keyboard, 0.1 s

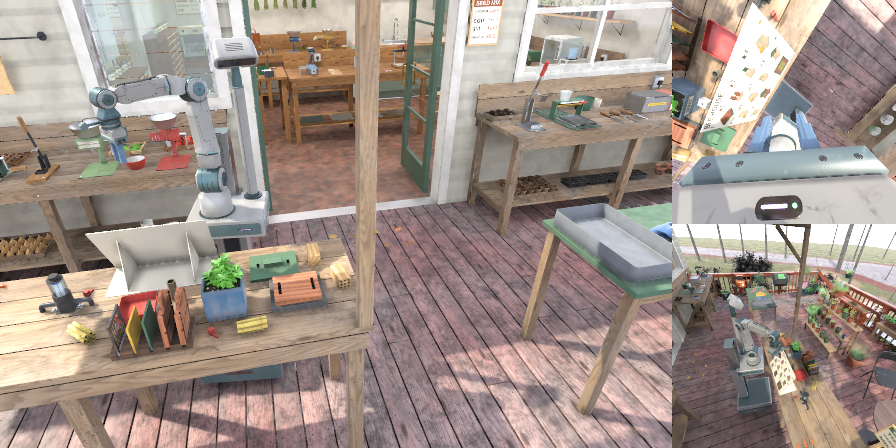R -823 561 1466, -2 100 0, -75 -1 66, 34. Base. Camera 1034, -1 51 86, 100 3 0

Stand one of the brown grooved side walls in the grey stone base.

B 8 0 1.6
